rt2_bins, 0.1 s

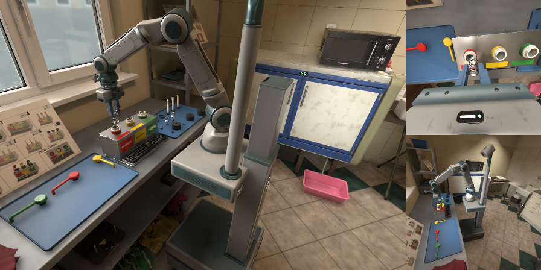R 505 201 1031, 0 0 -100, 6 -100 0, 23. Base. Camera -289 777 1483, 41 -74 -52, -86 -51 5

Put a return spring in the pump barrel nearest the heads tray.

0 128 129 128 128 128 128 255 128 128 128
